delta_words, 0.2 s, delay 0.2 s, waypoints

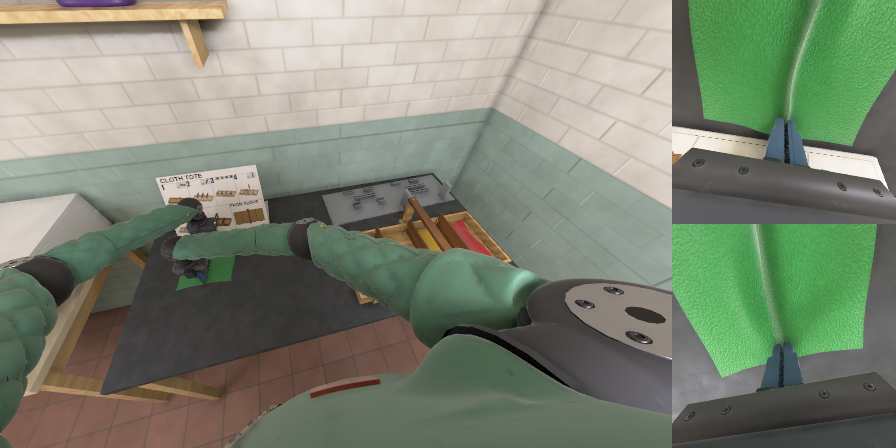R -543 847 447, 0 100 -1, 98 0 20, 3. L -585 848 653, 0 100 3, -98 0 -20, 3. Base. Head -20 48. Camera 864, 1 75 66, 100 -1 0

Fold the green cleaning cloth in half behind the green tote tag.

R right 2 up 82 near 1 tipaway 0 open 2 L right 1 up 82 near 2 tipaway 0 open 3 B500500500
